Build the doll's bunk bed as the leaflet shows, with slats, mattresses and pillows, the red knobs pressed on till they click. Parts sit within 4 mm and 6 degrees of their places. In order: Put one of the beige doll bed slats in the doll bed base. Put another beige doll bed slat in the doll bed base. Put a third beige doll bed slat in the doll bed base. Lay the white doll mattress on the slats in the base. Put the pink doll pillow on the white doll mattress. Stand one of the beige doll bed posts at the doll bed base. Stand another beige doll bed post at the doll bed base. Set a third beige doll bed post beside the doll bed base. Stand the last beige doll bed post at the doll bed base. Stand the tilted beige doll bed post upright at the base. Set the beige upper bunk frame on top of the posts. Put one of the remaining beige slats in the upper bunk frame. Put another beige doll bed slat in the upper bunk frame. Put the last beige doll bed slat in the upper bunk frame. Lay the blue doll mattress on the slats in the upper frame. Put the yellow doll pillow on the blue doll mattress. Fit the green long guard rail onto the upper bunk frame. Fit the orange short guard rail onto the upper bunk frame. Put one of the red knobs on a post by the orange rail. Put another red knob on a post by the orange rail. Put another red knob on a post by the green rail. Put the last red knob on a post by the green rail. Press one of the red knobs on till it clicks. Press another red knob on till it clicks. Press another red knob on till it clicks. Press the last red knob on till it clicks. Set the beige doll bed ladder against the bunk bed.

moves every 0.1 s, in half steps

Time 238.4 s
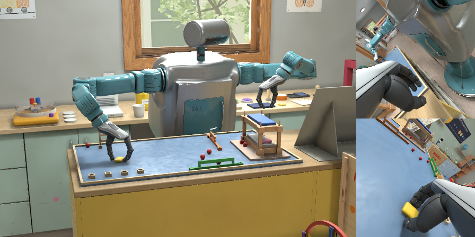C514 R443643683500600500597500476034t515522625i524571625m507570626e402592754 L596619785500600500599500516022t515472624i523435625m506435625e653589846

Rt500505500i500495500m500494500
Rt500505500i500495500m500494500
R500500500t500505500i500495500m500494500
Rt500506500i500495500m500494500
Rt500502499i500499500m500498499
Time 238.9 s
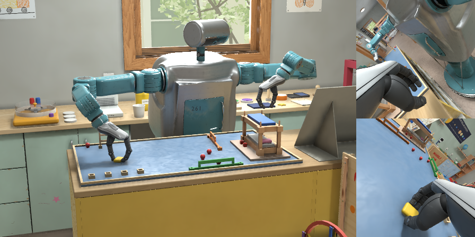C514 R443643683500600500597500476025t515525625i524565626m507564626e402592754 L596619785500600500599500516022t515472624i523435625m506435625e653589846

Rt500508498i499498499m500497498
Rt501513496i499496498m499495497
R503494500t501516496i499494498m499493497
R508480501
R527466503500506500500t501513497
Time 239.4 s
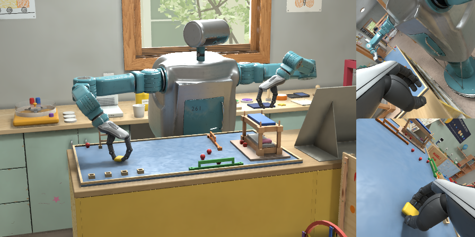C514 R443641683500600500597500476023t515527624i524565625m506564625e402591754 L596619785500600500599500516022t515472624i523435625m506435625e653589846

R553454506500512500500
R577450509500518500500
R594452510500522500500
R601456509500524500500
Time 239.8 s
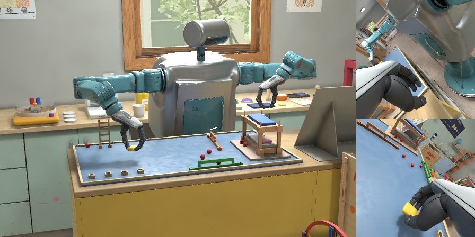C514 R458632685499600500594500465024t515526624i524565625m506564625e402590753 L596619785500600500599500516022t515472624i523435625m506435625e653589846

R606460511500524500500
R607464512500526500500
R608464511500526500500
R608466511502526499500e541480450
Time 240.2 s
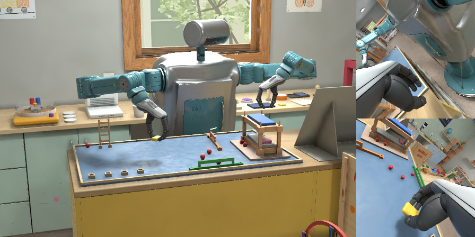C514 R481624687498600500585501448023t515526624i524565625m506564625e408589745 L596619785500600500599500516022t515472624i523435625m506435625e653589846

R608470511500526497500e550474448
R608470511499526498500
R607472512500524500500
R608472511500526500500
